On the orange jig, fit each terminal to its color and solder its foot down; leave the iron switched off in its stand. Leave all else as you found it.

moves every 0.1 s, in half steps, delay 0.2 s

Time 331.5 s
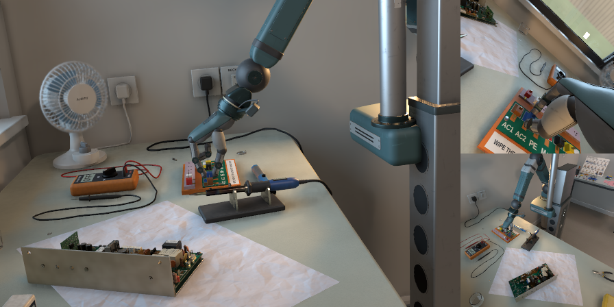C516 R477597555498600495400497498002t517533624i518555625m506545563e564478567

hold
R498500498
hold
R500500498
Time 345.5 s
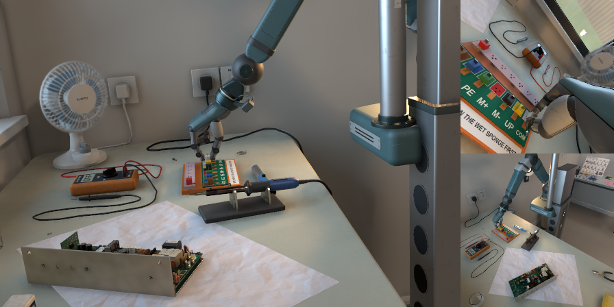C516 R475597588498599513400498497001t516535623i516558624m507545563e563478578

hold
hold
R500502498502498500500
R502504498
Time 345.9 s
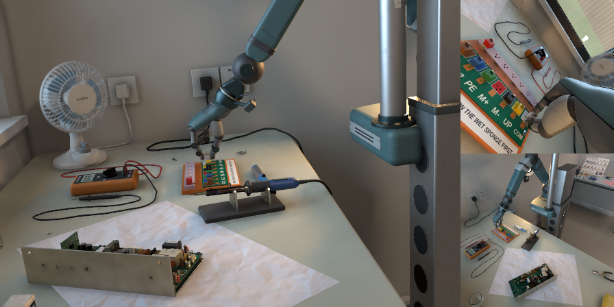C516 R475596588497599517400498492001t516535623i516558624m507545563e563478578

R502504500502498500500
R500502500
R500502500
hold
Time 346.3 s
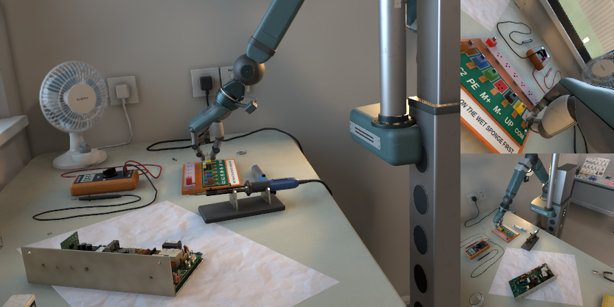C516 R475596588496598518401498490001t516535623i516558624m507545563e563478578

hold
hold
R498500500
hold
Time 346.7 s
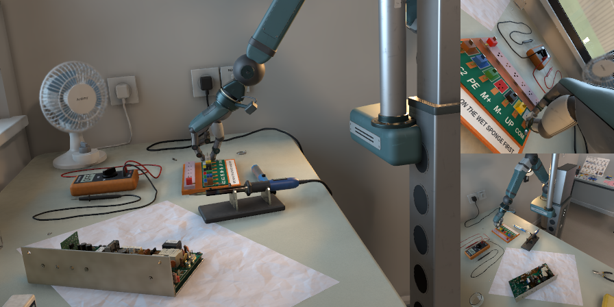C516 R475597588496598518401498490001t516535623i516558624m507545563e563478578

hold
R500502498
hold
R500504500
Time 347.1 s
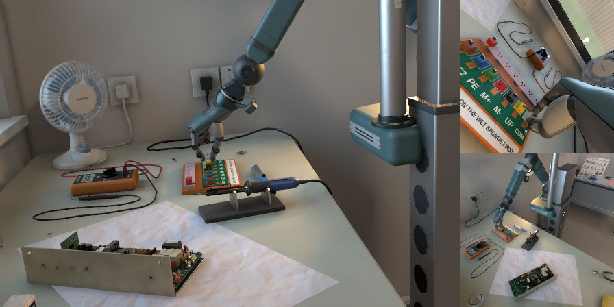C516 R475597588496598518401498490001t516535624i516558624m507545563e563478578

R500506502
R500508502
hold
hold
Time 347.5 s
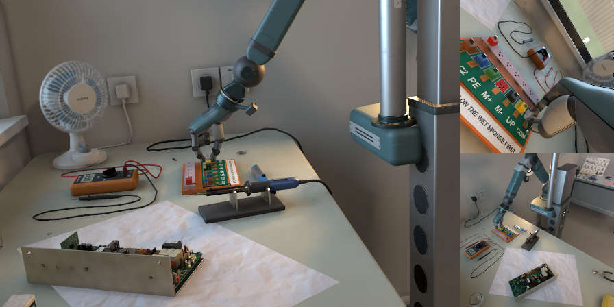C516 R475598588496598518401498490001t516535624i516558624m507545563e562479578

Rt501507498i501494498
Rt500499500i500499500
R500502500t500498500i500502500
Rt500496500i499504500
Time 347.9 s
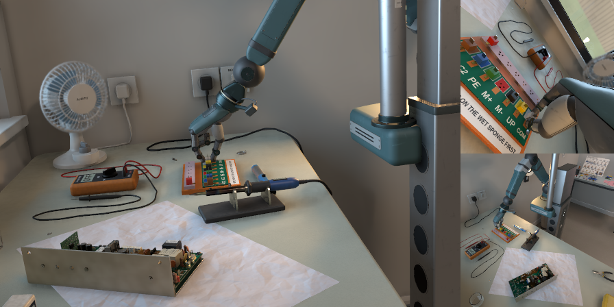C516 R475598588496598518401498490002t516535624i516558625m507545563e562479578

Ri500504500
hold
Rt501497500i500501500
hold
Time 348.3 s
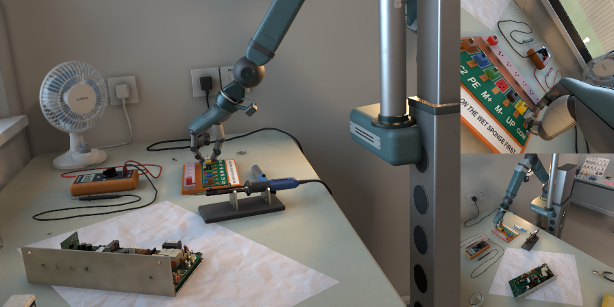C516 R475598588496598518401498490006t515532623i516562625m507545563e562479578

Rt501497501
Rt501497501
hold
Rt501497501
R500496500t501497501
R500488500
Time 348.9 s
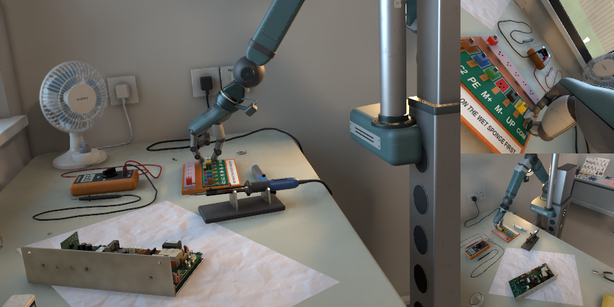C516 R475598588496598518401498490007t516531623i516562625m507545563e562479578

R501478496t500498500i500501500m500500502
R499468492498500500500t499500500i500502500
R495470473496500499500t499500500m500499507
R491480444492498501500i500502500m500499504
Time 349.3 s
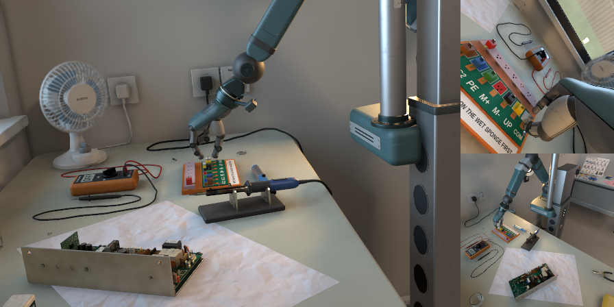C516 R475594588496598517401498490011t516528624i516563625m507545564e564478578

R487488416488498500500m500498505
R482496393484498500500m499499504
R481500385484498498500
R482502387484498498500
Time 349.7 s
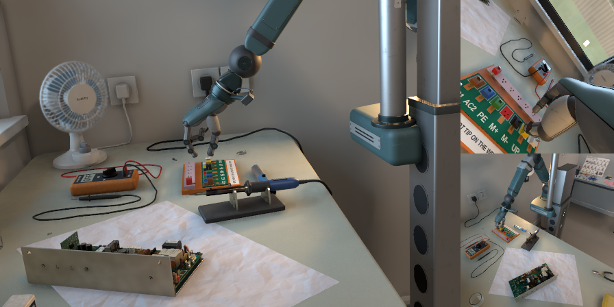C516 R473590574496599511401497489011t516528624i516565625m507543570e566476574

R486502403486500498500m500501502
R489502426490500499500
R494500455494500499500
R499500480m500501501
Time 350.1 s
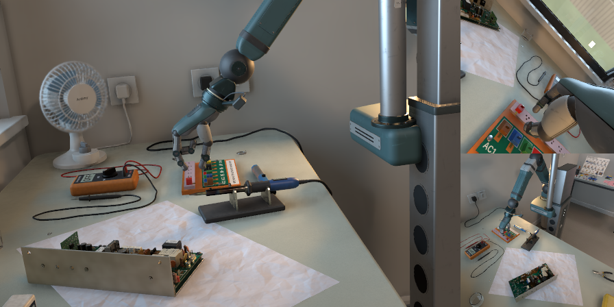C516 R469591551498600500401498489011t516528624i516566625m506543573e563478566

hold
hold
hold
R494508499
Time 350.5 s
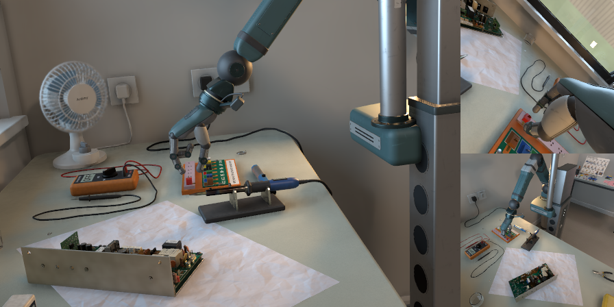C516 R469591547498600498401498489011t516528624i516566625m506544574e562479564

R486518500
R488524500
R496524499t500504500i500498500
R498516500
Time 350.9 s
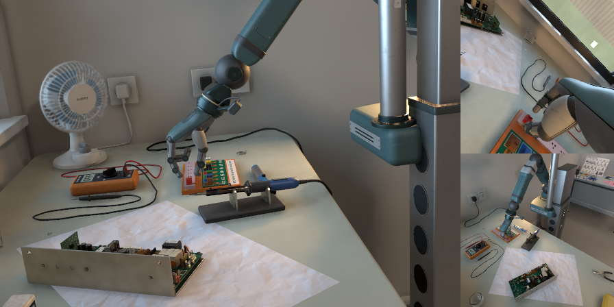C516 R467594547498600498401498489011t516528624i516566625m506544574e560481564

R500508500
Ri499498500
Ri499498500
R500500500t500503500i500499500
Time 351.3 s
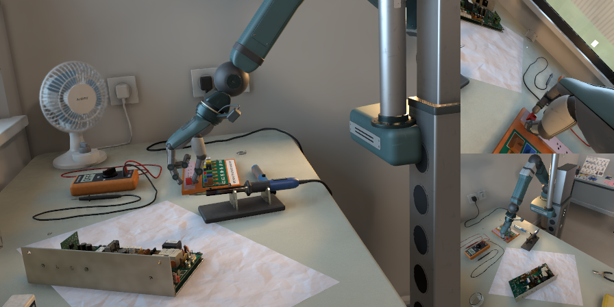C516 R466597547498600498401498489007t516532624i516564625m506544574e558483564

Rt500509498i501493498m500500498
Rt501515495i502488496m500500497
Rt501516495i502487496m500500497
Rt501515495i502489496m500500497
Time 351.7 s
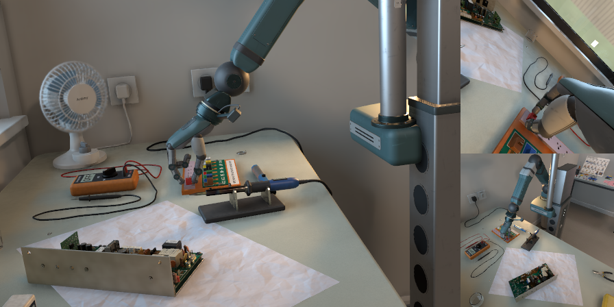C516 R466597547498600498401498489002t516534624i516560624m506544573e558483564

Rm500500497
Rm500500497
Rm500500497
Rm500500497
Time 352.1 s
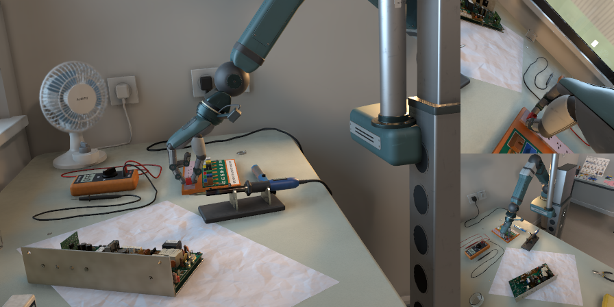C516 R467597547498600498401498489001t516535624i516558624m506544569e558483564

hold
Rm500500497
R498498500
R498492500
R500482500m500501498
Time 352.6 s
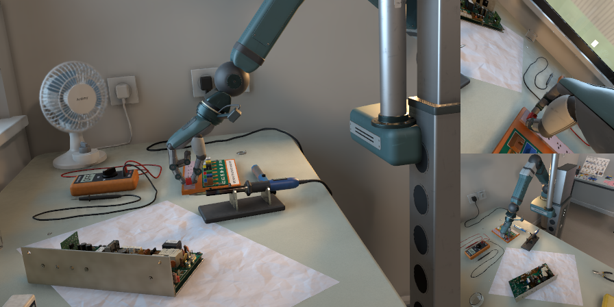C516 R467597547498600498401498489001t516535624i516558624m507544566e558483564

R502472502
R503468508
R511470524502502500500
R521478541502504500500
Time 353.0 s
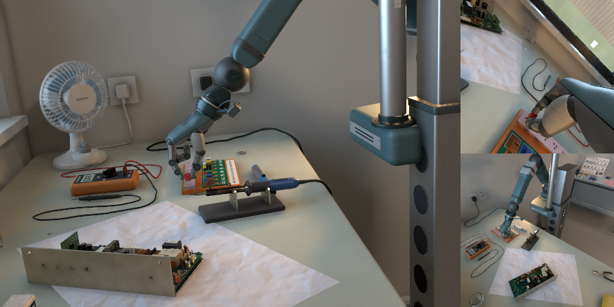C516 R467593547498600498401498489001t515536624i516559624m507545563e560481564

R527488554504504501500
R528496562504506501500
R528506560504506501500
R527514556504504501500
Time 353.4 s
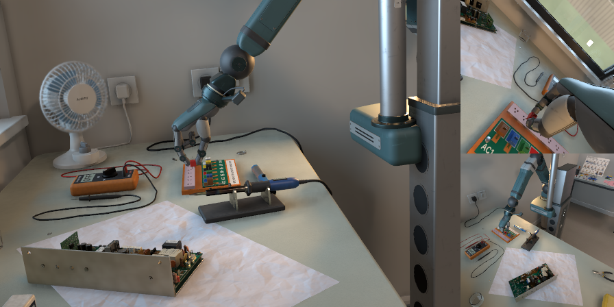C516 R470588555497600500400497491001t515536624i516559624m507545563e565477567

R519524541504504499500
R509528523
R504524513
R503518506
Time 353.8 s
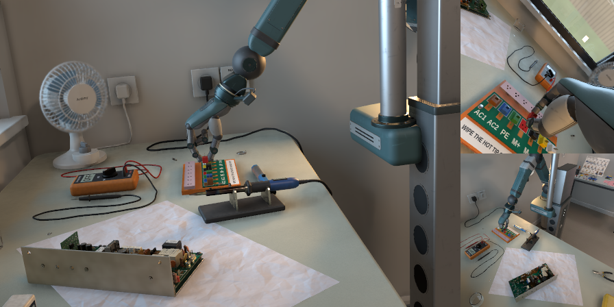C516 R476591566497600503400497495001t515536624i516559624m507545563e566476571

hold
R500502500t503514495
hold
hold
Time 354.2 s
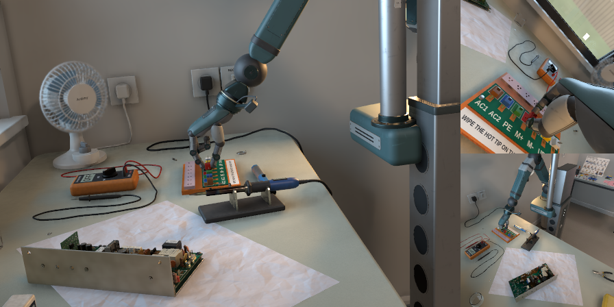C516 R477595568498600503400498496001t515536624i516559624m507545563e564477571

R500504500
R502508498
R504506499
R504504501
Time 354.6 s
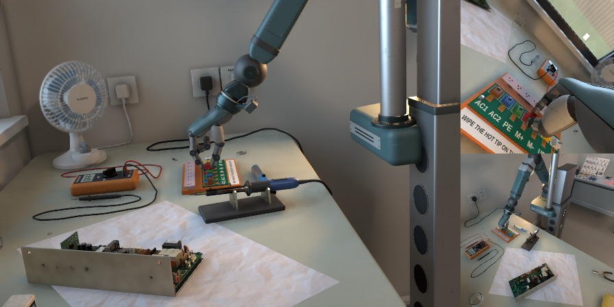C516 R477596568498600503400498496001t516536624i516559624m507545563e564477571

R500502502
hold
R498502500
hold
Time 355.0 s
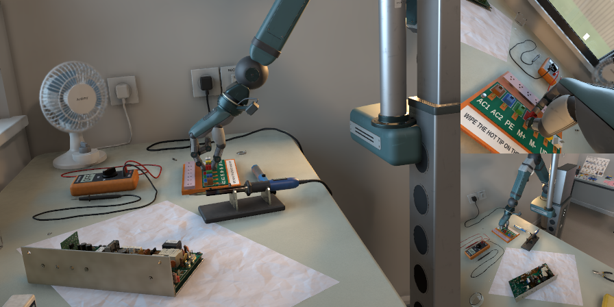C516 R477596568498600503400498496001t516536624i516559624m507545563e564477571

hold
R500502498
R500504498
R500506500
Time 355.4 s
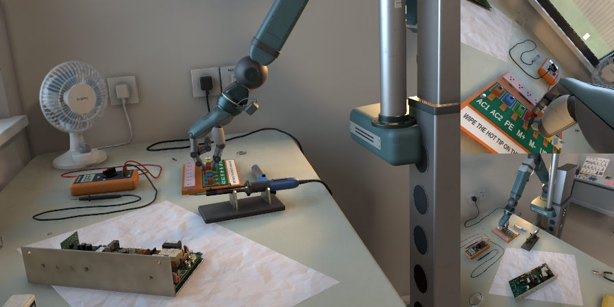C516 R477596568498600503400498495001t516536624i516559624m507545563e564478571

R500508502
R500512502
R502512500500500500500
Rt501512496i502487496
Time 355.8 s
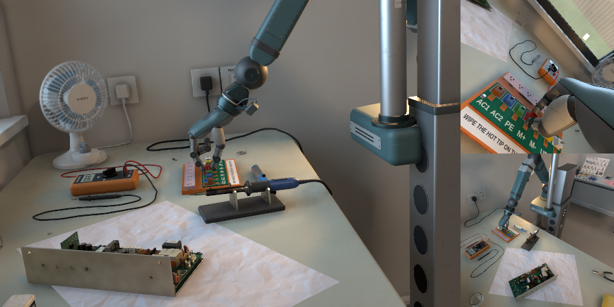C516 R477597568497600503400498495001t516536623i516559624m507545563e563478571

hold
hold
R500496500
R500488500
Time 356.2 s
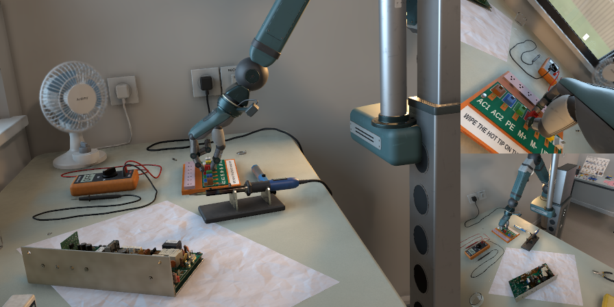C516 R477597568497600503400497495000t516537623i516560624m507545563e563478571

R500490502
hold
R500498500
hold
